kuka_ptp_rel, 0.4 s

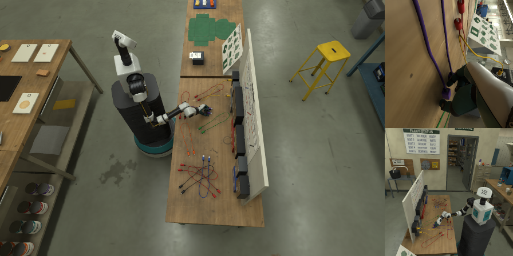R joints 0 23 110 35 -47 -75, 521 -316 12, 68 -35 -65, 46 89 0, 19, tips 15 23 124, 15 71 126, 6 43 74, -10 40 66, -22 39 59. Torso joints 324. Base. Camera 172 -1221 1562, 10 46 -88, 95 -30 -5

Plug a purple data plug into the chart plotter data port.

PTP_REL {A1 -0.09, A2 -0.07, A3 -0.07, A4 0.00, A5 0.13, A6 -0.11}
GRIP(14.0)
SET_thumb({thumb_x 0.8, thumb_y 5.8, thumb_z 0.1})
SET_index({index_x 0.0, index_y -6.9, index_z 0.0})
